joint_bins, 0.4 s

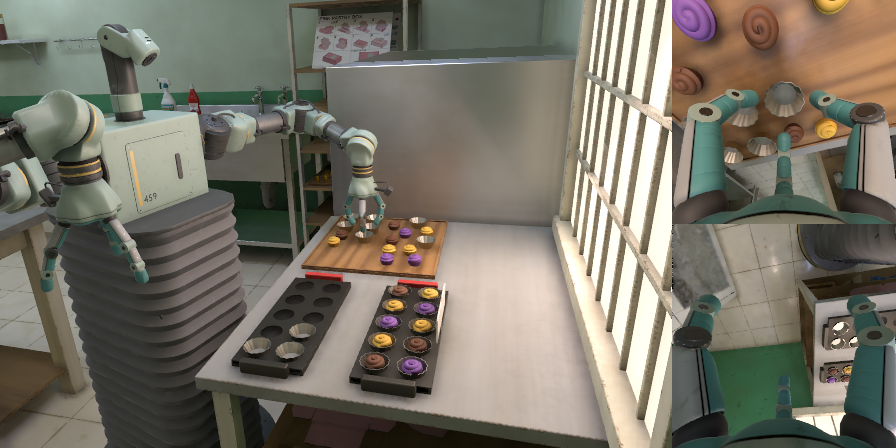R joints 114 69 -87 129 -114 131 127, 331 -320 279, 0 0 -100, 37 93 0, 142, tips 0 -82 147, 71 41 147, -71 41 147. L joints 60 90 -73 110 -122 93 -72, 335 520 69, 0 0 -100, 44 -90 0, 65, tips 0 41 147, 35 -20 147, -35 -20 147. Torso joints 339. Base. Camera 1075 -744 623, -52 78 -35, 84 54 -5

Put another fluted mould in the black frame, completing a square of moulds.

128 128 128 128 128 128 128 255 128 128 128 128 128 128 128 128 128 120 124 123 124 129 111 135 118 128 128 128 128 128 128 128 128 128 128 128 128 128
